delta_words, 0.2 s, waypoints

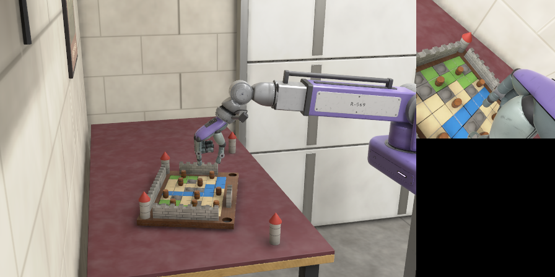R -1 540 1412, 5 100 1, -98 5 -18, 22, tips 15 19 122, 15 76 123, 6 36 86, -9 32 78, -18 32 70. Base. Camera 672, 0 32 95, 100 1 0

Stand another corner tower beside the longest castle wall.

R right 24 up 2 near 50 cw 7 open 1t500499500i500500500m500500500r500500499l500501501 B500500500
